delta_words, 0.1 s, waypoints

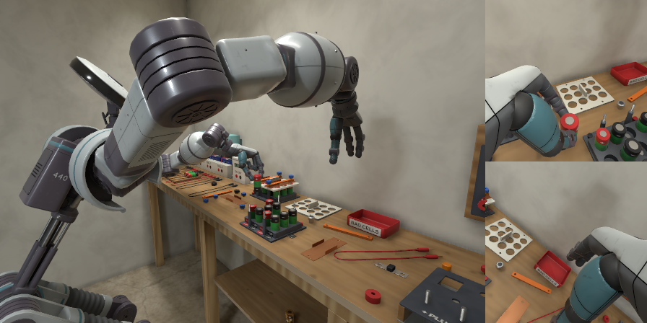R 304 152 787, 0 100 0, 70 0 72, 119, tips 21 -14 152, 30 130 154, 6 130 155. L 46 298 1110, 30 88 -37, -85 6 -53, 10, tips 22 -40 153, 23 -84 155, 9 -56 79. Base. Camera 464, -1 20 98, 100 3 0

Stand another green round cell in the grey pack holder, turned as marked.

R right 0 tipaway 0 L right 78 down 6 near 110 tipnear 6 ccw 4 tipleft 1 close 10t503477492i503523493m500501500 B500500500
